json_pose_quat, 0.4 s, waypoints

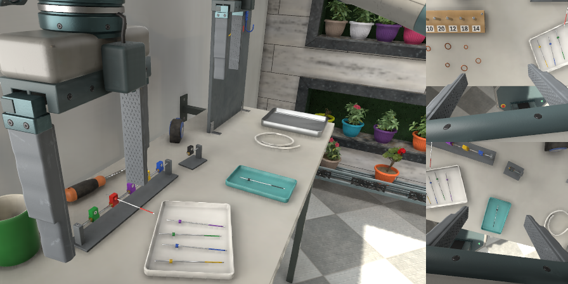R 582 -301 284, 0 0 -100, 0 -100 0, 108. L 578 170 232, 0 0 -100, 0 -100 0, 117. Camera 401 396 426, 26 -87 -41, -95 -30 5
{"right": {"position": [0.582, -0.301, 0.284], "rotation": [0.000, -1.000, 0.000, 0.001], "gripper": 0.108}, "left": {"position": [0.578, 0.170, 0.232], "rotation": [0.000, -1.000, 0.000, 0.001], "gripper": 0.117}}

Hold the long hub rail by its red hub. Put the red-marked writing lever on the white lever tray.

{"right": {"position": [0.598, -0.254, 0.249], "rotation": [0.058, -0.998, 0.010, -0.006], "gripper": 0.037}, "left": {"position": [0.613, 0.119, 0.223], "rotation": [0.000, -1.000, 0.010, 0.002], "gripper": 0.047}}
